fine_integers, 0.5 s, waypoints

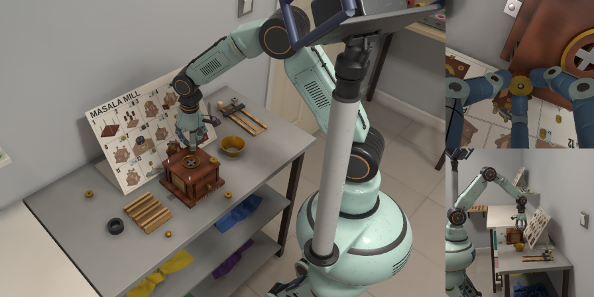R 475 165 118, 0 -1 -100, 7 100 -1, 19, tips 0 -17 146, 16 10 146, -14 8 146. Base. Camera -310 814 1049, 51 -52 -68, -70 -71 2
47527,16454,11776,1157,31382,-134,1860,0,-1708,14629,1620,966,14645,-1389,785,14570,0,0,0

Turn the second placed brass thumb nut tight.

47426,16234,11776,18207,25572,-54,364,0,-253,13937,-355,-62,13546,237,-24,13663,5,2,0
